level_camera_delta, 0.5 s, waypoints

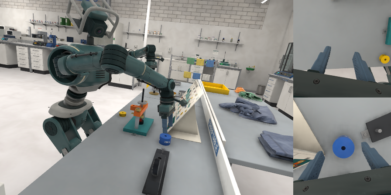R 146 361 764, 16 98 -7, -41 0 -91, 80. L 60 214 1252, 15 99 -8, -47 0 -88, 48. Base. Camera 448, 3 28 96, 99 -11 0

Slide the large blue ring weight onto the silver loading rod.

R497563501500500500500 L500500500
